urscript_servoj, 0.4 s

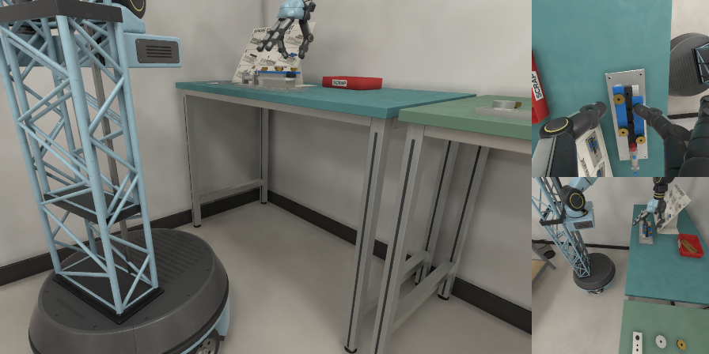R joints -27 54 -79 112 58 68 133, 588 -267 987, 0 -1 -100, -88 47 -1, 46, tips 0 -35 176, 30 125 157, 0 34 178, -30 125 157. Torso joints 480. Base. Camera -510 -825 951, 80 49 -35, 53 -85 1
servoj([-0.4787, 0.9343, -1.3839, 1.9615, 1.0127, 1.1884, 2.3224])
rq_move(178)
set_thumb([0.000, -0.035, 0.176])
set_index([0.030, 0.125, 0.157])
set_middle([0.000, 0.034, 0.178])
set_ring([-0.030, 0.125, 0.157])
set_torso([0.480])
set_base([0.000, 0.000, 0.0000])

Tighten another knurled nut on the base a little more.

servoj([-0.5226, 0.7606, -1.3853, 1.9834, 0.8304, 1.1465, 1.7883])
rq_move(119)
set_thumb([0.000, -0.055, 0.176])
set_index([0.030, 0.126, 0.157])
set_middle([0.000, 0.053, 0.178])
set_base([0.000, 0.000, -0.0001])
